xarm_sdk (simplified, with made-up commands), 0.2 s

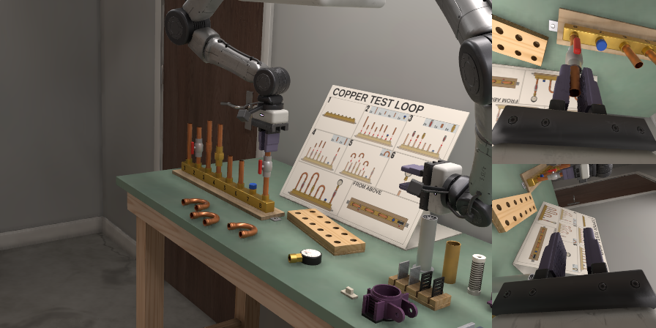R 104 -245 233, 0 100 -1, 0 1 100, 27. L 102 238 192, 0 0 -100, 0 100 0, 14. Base. Camera -902 -1077 586, 56 79 -26, 82 -57 5
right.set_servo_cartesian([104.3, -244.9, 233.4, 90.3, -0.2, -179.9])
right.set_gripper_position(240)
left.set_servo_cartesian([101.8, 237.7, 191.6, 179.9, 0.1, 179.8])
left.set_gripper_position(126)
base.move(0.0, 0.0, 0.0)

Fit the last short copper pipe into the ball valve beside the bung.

left.set_servo_cartesian([101.8, 237.6, 186.4, 179.9, 0.1, 179.8])
left.set_gripper_position(0)
base.move(0.1, -0.1, 0.0)
